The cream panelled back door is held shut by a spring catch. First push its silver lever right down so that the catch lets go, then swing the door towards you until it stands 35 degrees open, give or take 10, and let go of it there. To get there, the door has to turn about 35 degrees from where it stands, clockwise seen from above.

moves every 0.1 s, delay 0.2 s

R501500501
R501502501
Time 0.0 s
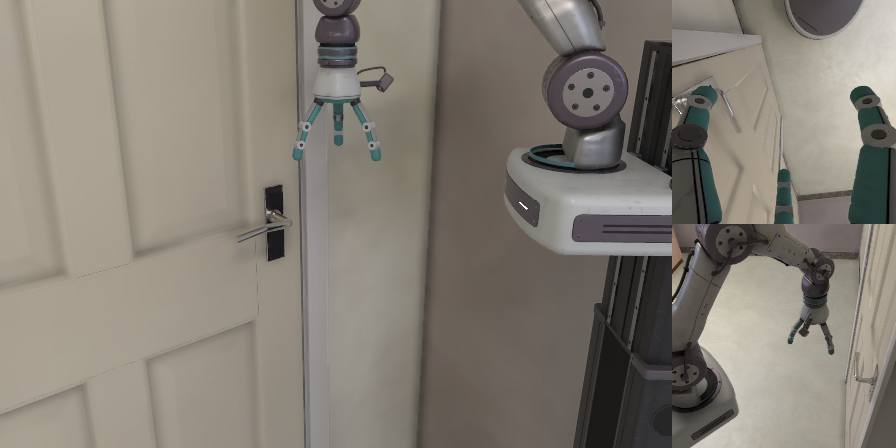C520 R503555488500600500497500400119t500431623i559534623m441534623e550466478

R501508501e500508500
R500516501e500517500
R500523501e500523500
R500527501e498524500
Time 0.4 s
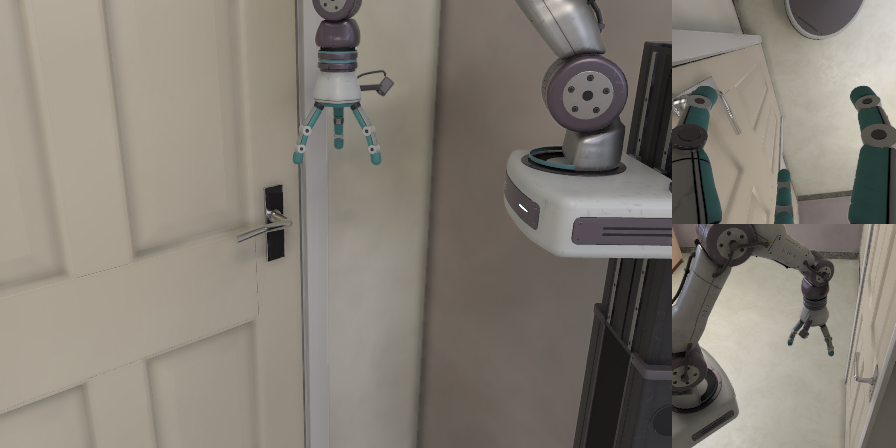C520 R503557488500600500497500400119t500431623i559534623m441534623e550467478

R501525501e499523500
R501523501e500522500
R501521501e500522500
R501521501e500521500
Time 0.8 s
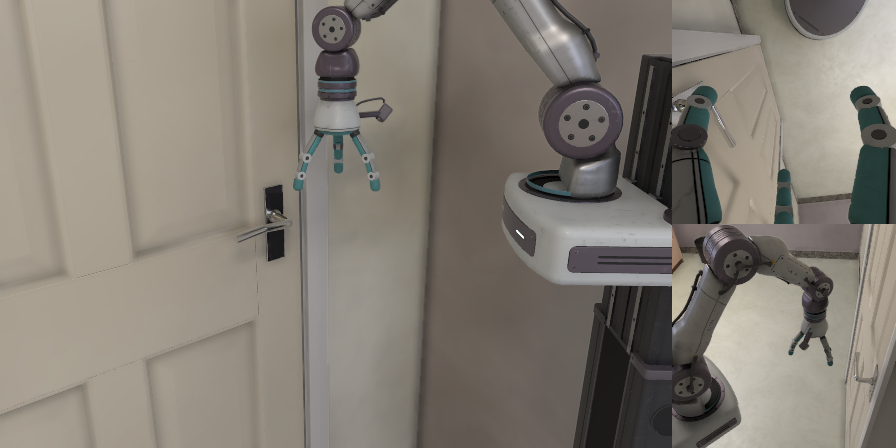C520 R503568488500600500497500400119t500431623i559534623m441534623e549477478

R500520501e500521500
R500519501e501521500
R500515501e503520499
R501507501e503512499
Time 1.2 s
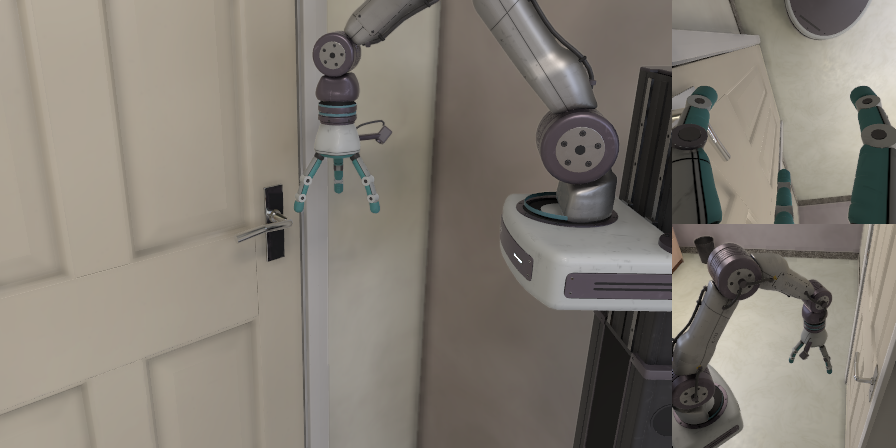C520 R503577488500600500497500400119t500431623i559534623m441534623e549486478

hold
R501500501
hold
hold
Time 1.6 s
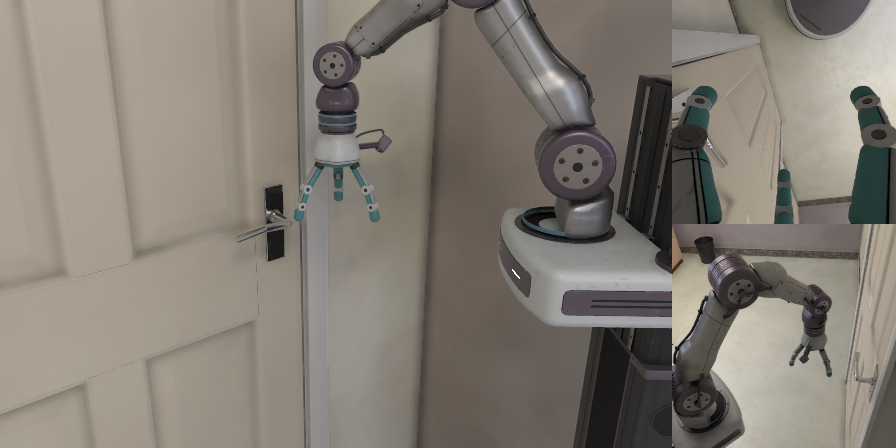C520 R503580488500600500497500400119t500431623i559534623m441534623e550491478

R499501501500503500500t500503500i497498500m503498500
R497502502500507500500t500512500i490494500m510494500
R493501503500513500500i490494500m510494500
R488500504500519501500t500510499i491495499m509495499
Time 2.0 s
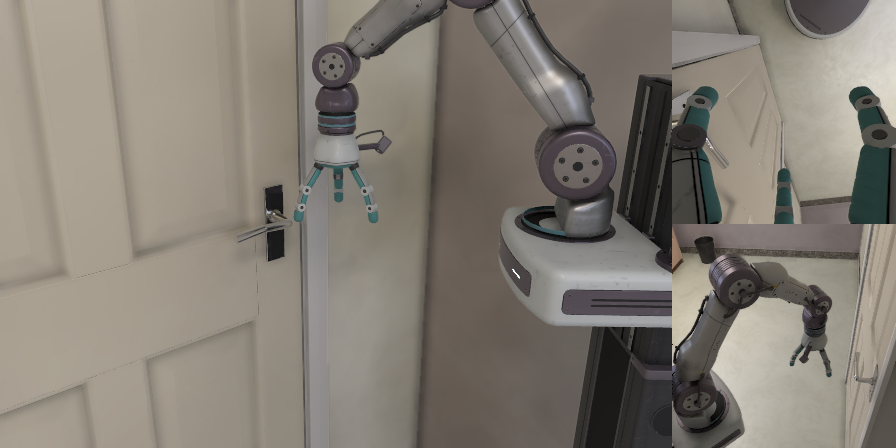C520 R502580488500600500494500400119t500434623i557533624m443533624e550491478

R483500506500525501500t500506500i491495500m509495500
R480499507500529500500t500506500i490494500m510494500
R478499507500531500500t500505500i490494500m510494500
R476499507500531501500t500506500i496498500m504498500
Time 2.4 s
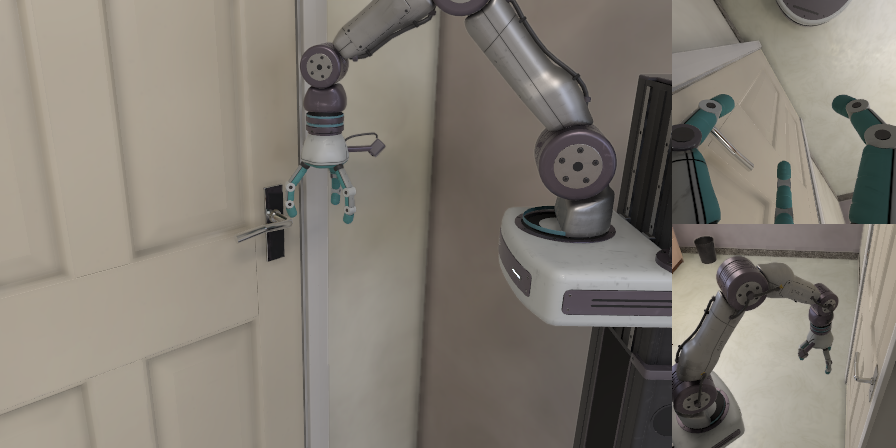C520 R496580489500600500465500406091t500446623i545526623m455526623e546494479

R475500508500531501500t500507500i496498500m504498500
R475500508500532501500t500508500
R476501507500532501500t500501500i493496499m507496499
R476502507500532501500t500513498i477487494m523487494
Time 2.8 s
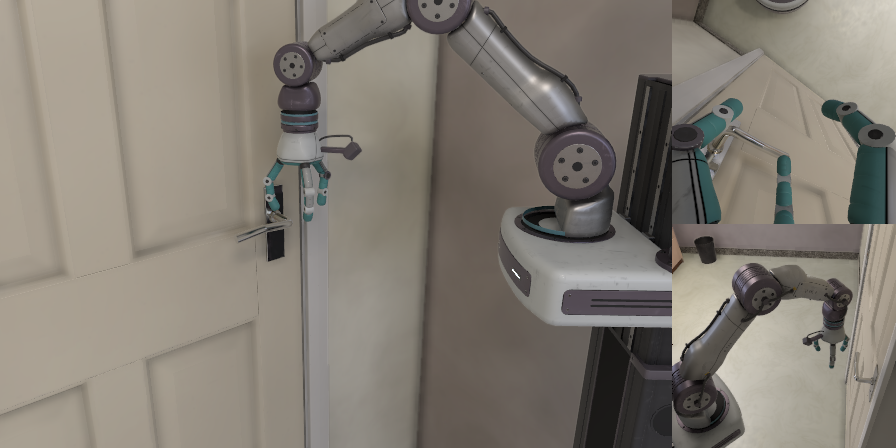C520 R486580492500600500427500431075t500454623i537522623m463522623e539500480

R476503507500532501500t500501500i496498500m504498500
R477504507500532501500t500501500i506503501m494503501
R479506507500531501500
R482507506500531501500
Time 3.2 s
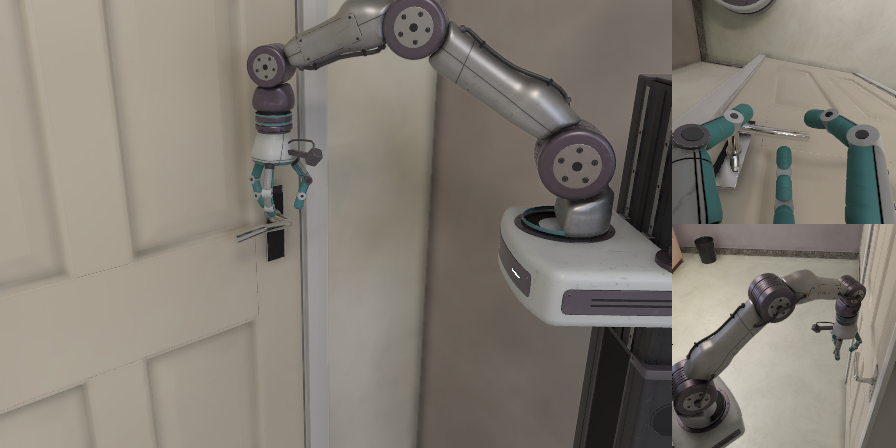C520 R476581495499600500404500471052t500461623i526515622m474515622e532508482

R485506505500528501500
R488506504500525501500
R491505504500520501500
R493505503500516501500
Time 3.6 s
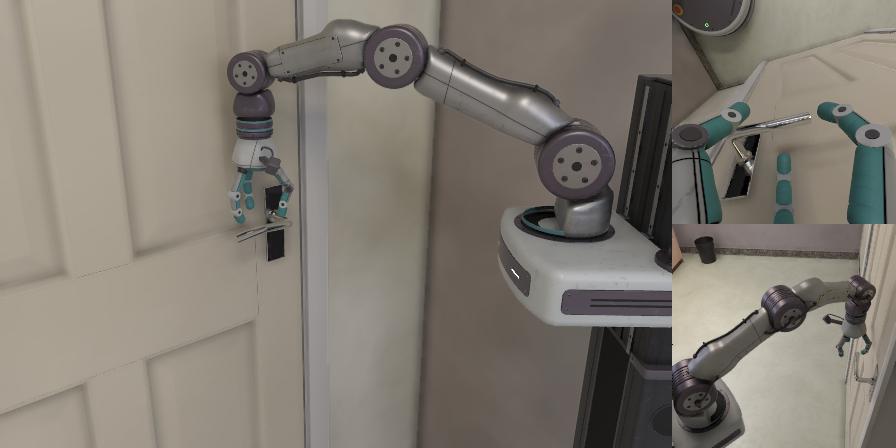C520 R468584497499600500401499513067t500460623i535520623m465520623e525519484

R495503502500511500500
R498502501500507500500
R500501501
R501500501
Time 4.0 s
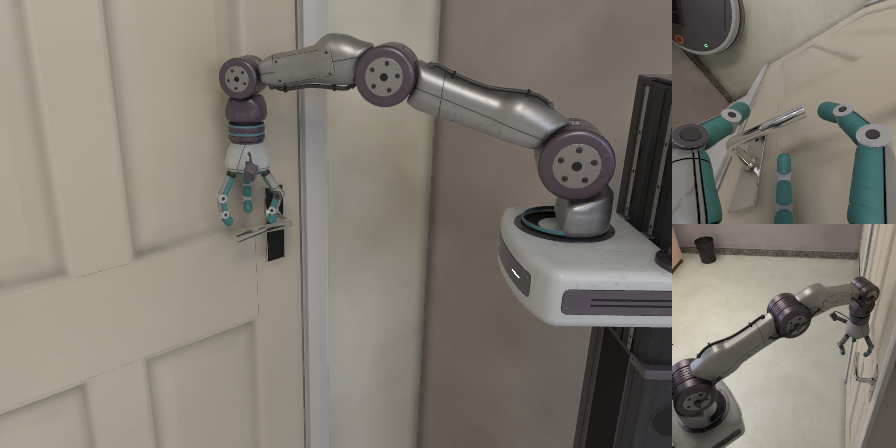C520 R465586497499600500406499533067t500460623i535520623m465520623e522525485

hold
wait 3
R502499501
hold
hold
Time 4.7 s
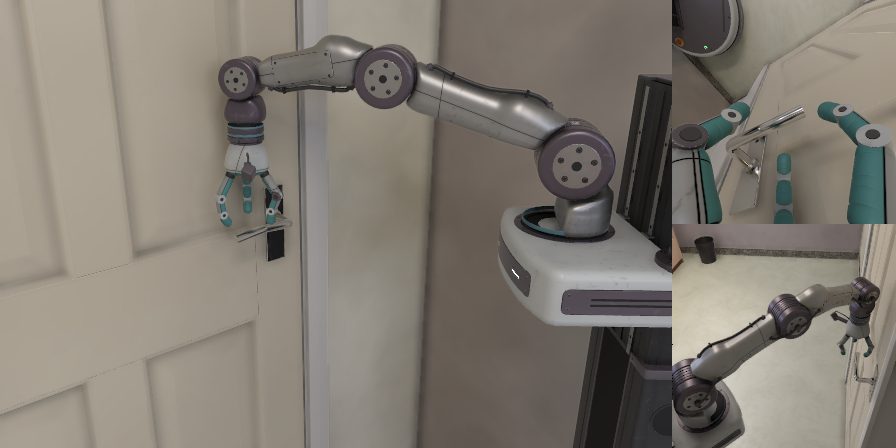C520 R465586498498600500406498535067t500460623i535520623m465520623e522526485

hold
R500504502
R500511503
R499522503
R498532503
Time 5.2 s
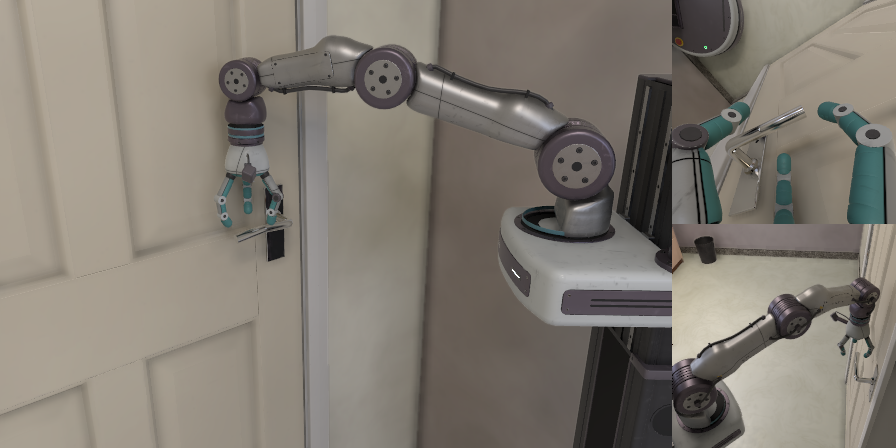C520 R465587498498600500406498535067t500460623i535520623m465520623e522526485

R498538503
R498540503
R500539503
R501536502
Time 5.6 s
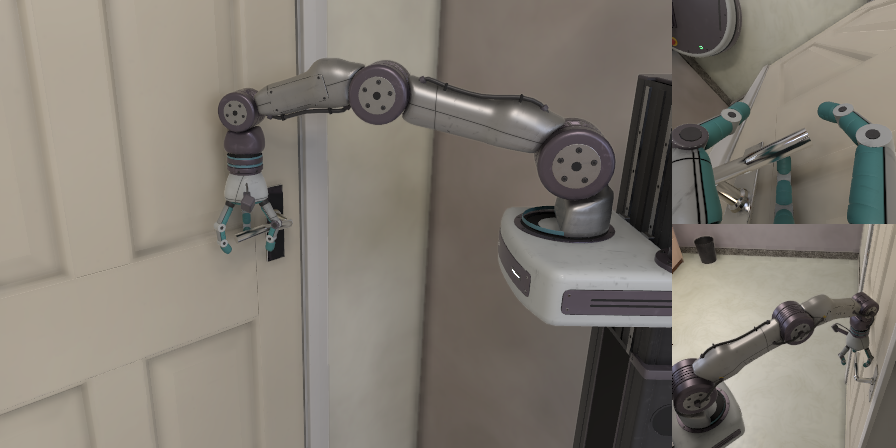C520 R464601499499600500406499535067t500460623i535520623m465520623e520532486

R502531502
R503528502
R503526502
R503523503
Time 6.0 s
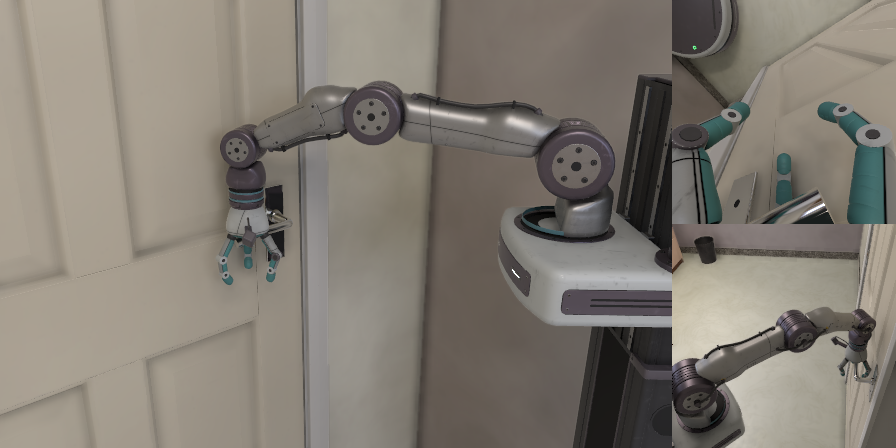C520 R464615499499600500406499535067t500460623i535520623m465520623e518540487

R502519503
R502516502
R501512502
R501508502
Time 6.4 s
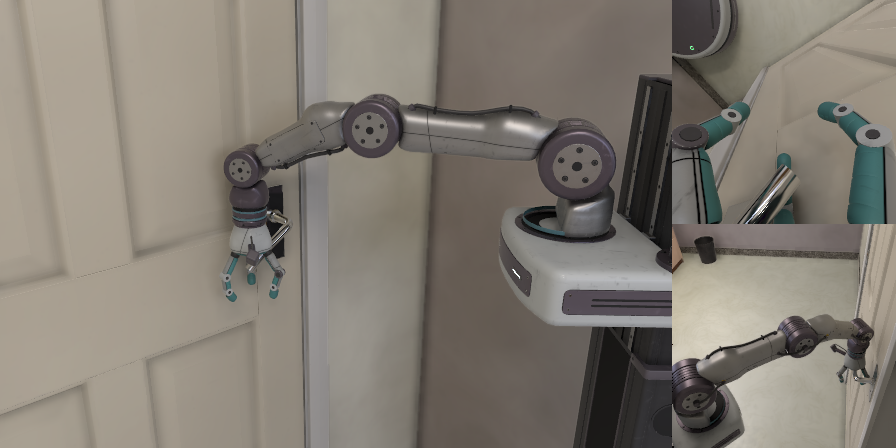C520 R465623500499600500406499535067t500460623i535520623m465520623e518545487

hold
R502505503
hold
hold
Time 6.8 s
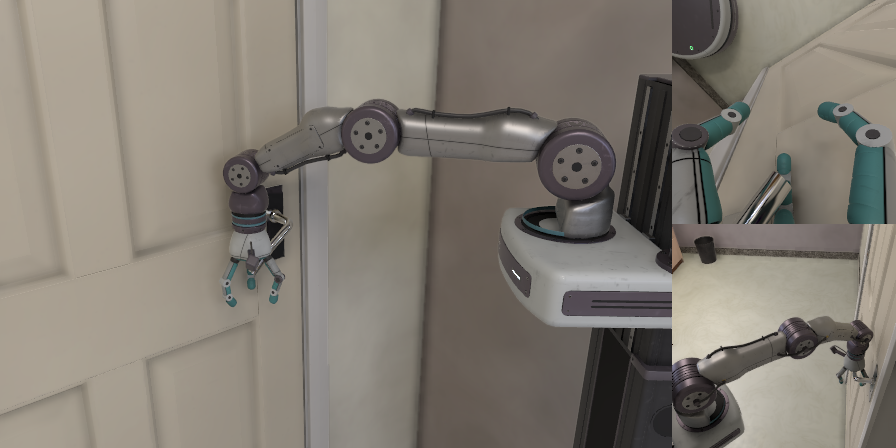C520 R465625500499600501406499535067t500460623i535520623m465520623e517547487

R502505502t500488500i510506500m490506500
R503505500t500476500i521512500m479512500
R505505497500501502500t500476501i523513500m477513500
R507505494500502502500t500485500
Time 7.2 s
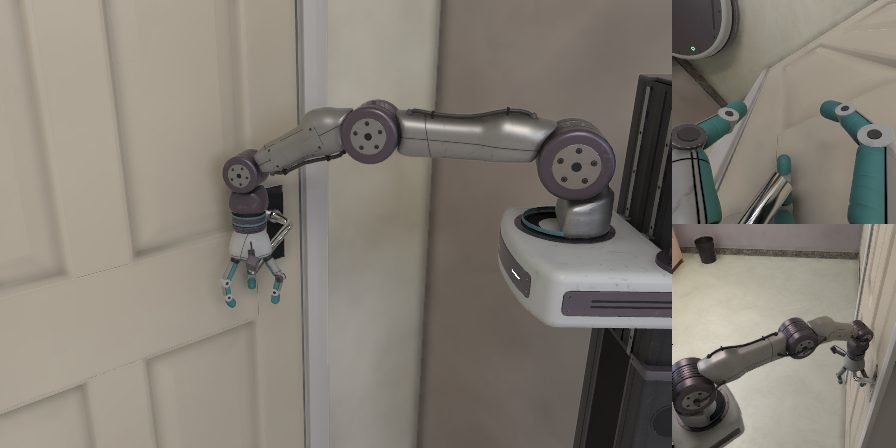C520 R465625499500600500406500535079t500453623i540523624m460523624e517547487

R509503490500503502500t500493499
R510501487500503502500
R513501483500504501500
R514499480500504501500
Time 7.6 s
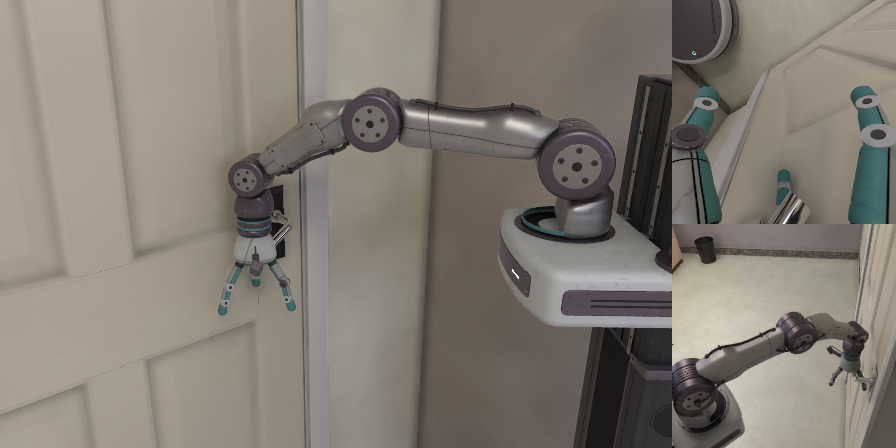C520 R467626497500600500407499537119t500432624i560534623m440535623e518542486

R515495479
R516491479
R519488480500498500500
R522484480500494500500m501499500
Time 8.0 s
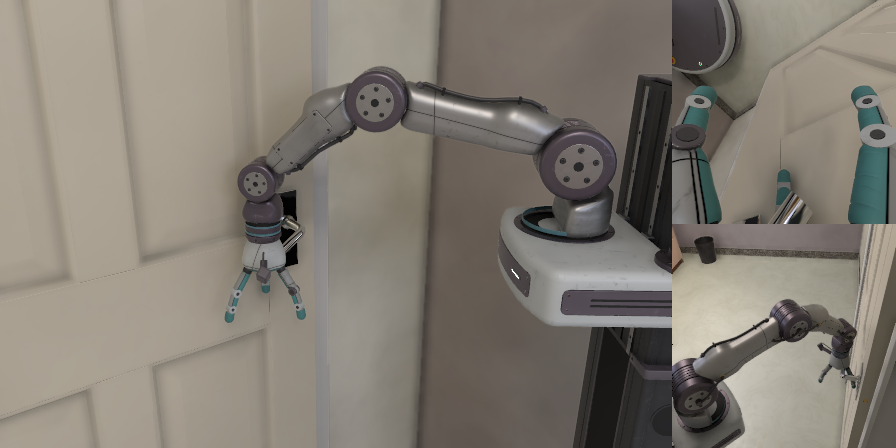C520 R472625488499600500409499541119t500431623i560535623m440535623e519534482

R526482480500490500500
R530482478500487500500
R533483476500485500500
R535483474500484500500
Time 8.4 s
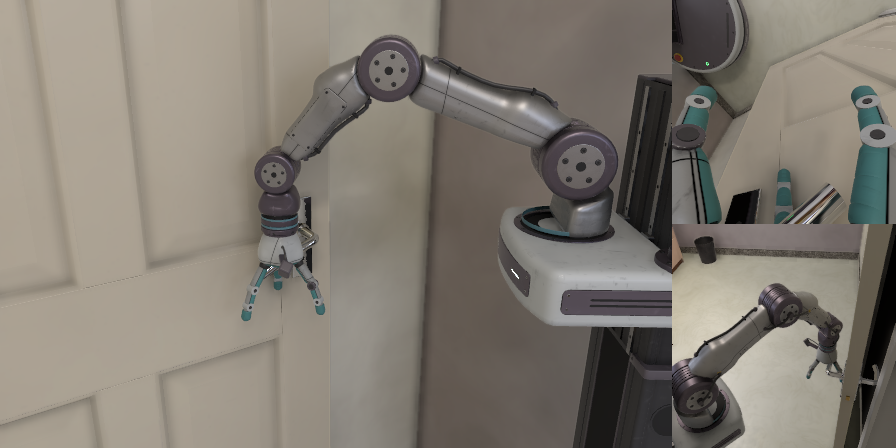C520 R481618480499600500405499532119t500431623i560535623m441534623e522522477

R537483471500483500500
R539482468500483500500m499500500
R540482465500483499500
R540481463500484499500
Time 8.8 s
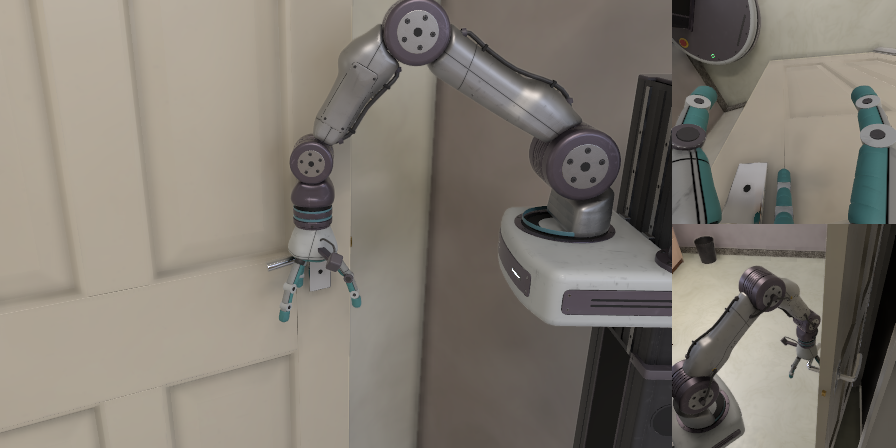C520 R495611468499600500400499509119t500431623i560535623m441534623e530509470

R538482462500485499500
R535483461500486499500
R530487460500489500500
R525490459500493500500
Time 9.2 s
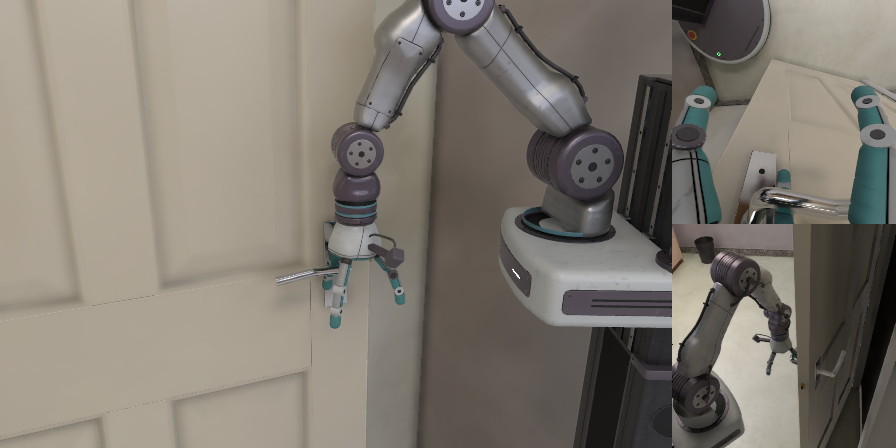C520 R511604453500600500401500487119t500431623i560535623m440534623e540499461

R519494458
R514497458500501499500m503498501
R510499461500505500500m504498502
R508499463500507500500
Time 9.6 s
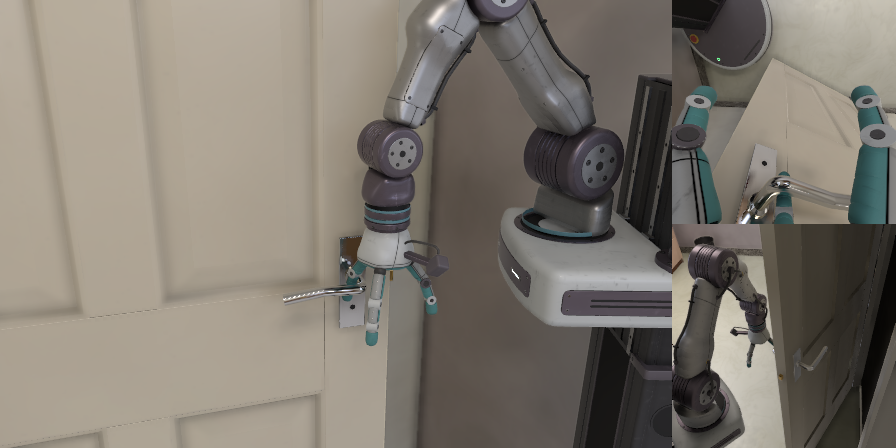C520 R519600435500600500402500478119t500431623i560535623m438536622e548495451

R506499467500507500500m504498502
R505499471500506500500m505497503
R504499475500505500500m506496503
R503499479500505501500m507496503
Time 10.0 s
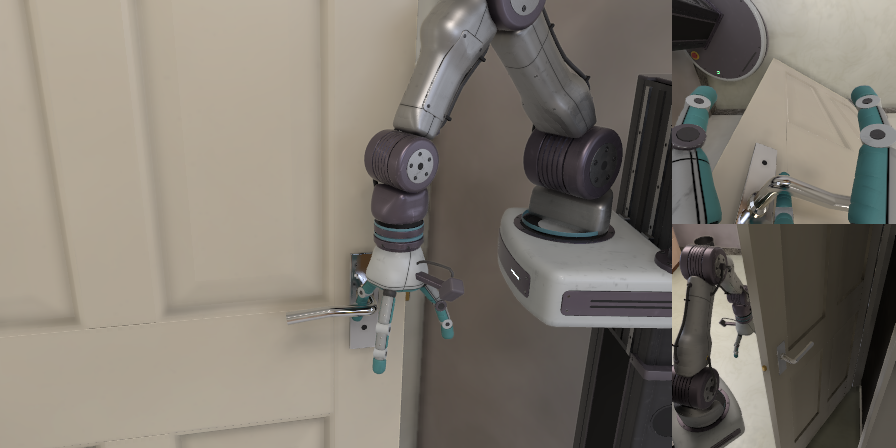C520 R521600420500600500401500484119t500431623i560535623m438536622e550497442

R503500484499505501500
R503500488m507496503
R503500493500503500500
R502500497500503500500
